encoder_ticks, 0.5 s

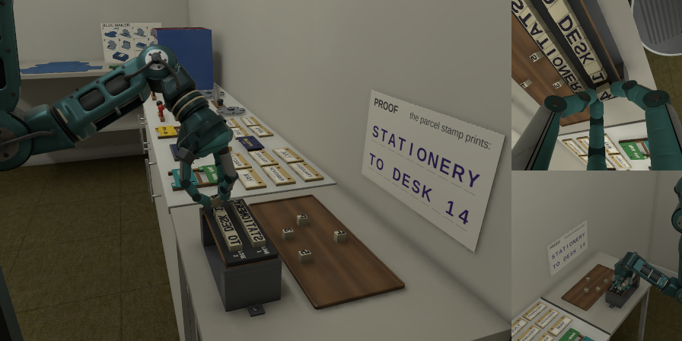R joints -11 -14 130 -39 -87 -115, 363 -21 852, 22 0 -98, -52 85 -11, 14, tips 0 -8 153, 25 14 154, -7 4 153. Torso joints 694. Base. Camera 236 -663 1173, 27 88 -39, 96 -29 0
1921,1883,3526,1603,1061,740,14,0,-8,153,25,14,154,-7,4,153,694,0,0,2048

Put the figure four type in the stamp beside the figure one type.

1876,1891,3499,1529,1046,768,0,0,-6,152,18,11,151,-4,2,150,694,0,0,2048
